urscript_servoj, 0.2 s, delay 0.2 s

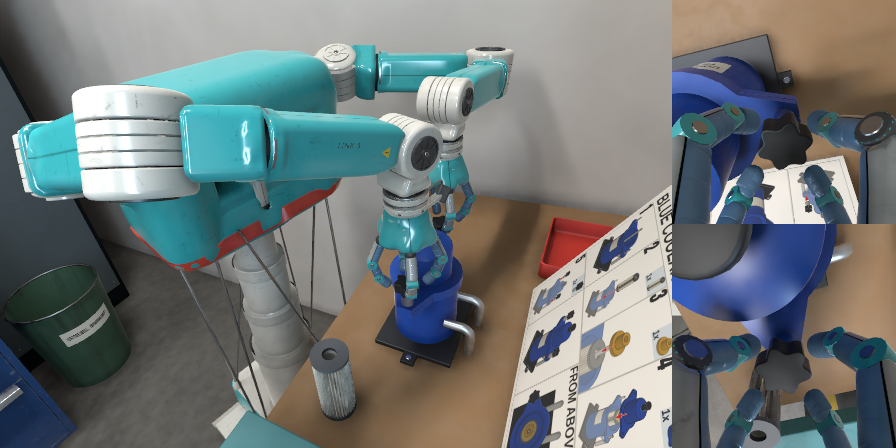R joints 107 22 -94 85 109 -72 124, 427 20 189, -1 0 -100, 71 -70 0, 46, tips 0 -30 123, 30 0 123, 0 30 123, -30 0 123. L joints 71 55 -59 122 -92 97 -141, 376 188 190, 0 0 -100, -75 66 0, 46, tips 0 30 123, 30 0 123, 0 -30 123, -30 0 123. Torso joints 427. Base. Camera 713 -342 596, -64 54 -54, 69 71 -12
servoj([1.8663, 0.3870, -1.6409, 1.4834, 1.9007, -1.2554, 2.1617]) # right
rq_move(162) # right
set_thumb([0.000, -0.030, 0.123]) # right
set_index([0.030, 0.000, 0.123]) # right
set_middle([0.000, 0.030, 0.123]) # right
set_ring([-0.030, 0.000, 0.123]) # right
servoj([1.2409, 0.9642, -1.0324, 2.1297, -1.5982, 1.6865, -2.4653]) # left
rq_move(162) # left
set_thumb([0.000, 0.030, 0.123]) # left
set_index([0.030, 0.000, 0.123]) # left
set_middle([0.000, -0.030, 0.123]) # left
set_ring([-0.030, 0.000, 0.123]) # left
set_torso([0.427])
set_base([0.000, 0.000, 0.0000])

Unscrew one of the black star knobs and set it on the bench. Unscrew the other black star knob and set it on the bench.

servoj([1.8829, 0.3780, -1.6875, 1.4825, 1.9244, -1.2103, 2.3906]) # right
servoj([1.2301, 0.9613, -1.0460, 2.1290, -1.6165, 1.6747, -2.7118]) # left
rq_move(161) # left
set_ring([-0.029, 0.000, 0.123]) # left
set_base([0.000, 0.000, 0.0001])
